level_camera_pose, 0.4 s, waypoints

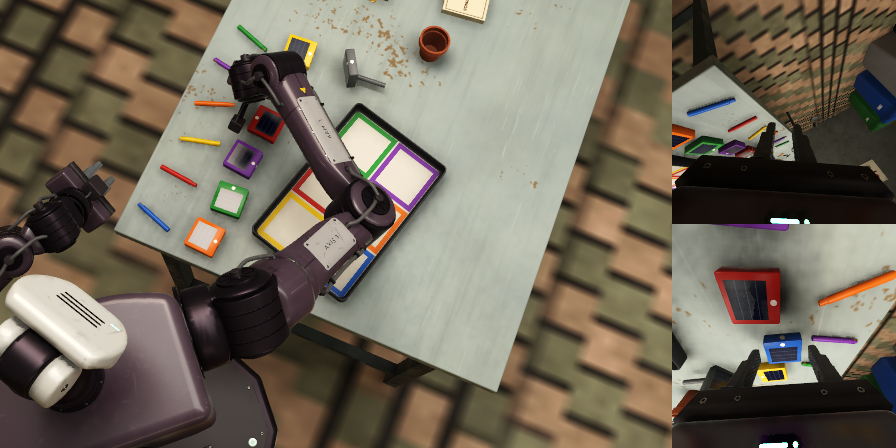R 13 1516 713, 15 90 41, -94 0 34, 68. L -283 1451 485, 19 72 67, -62 -44 65, 24. Camera 1561, 10 96 27, 100 -10 0
R503879428515590541406500534068 L429863371519572567438456565024

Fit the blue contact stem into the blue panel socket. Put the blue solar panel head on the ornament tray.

L435863368534580550476456587024
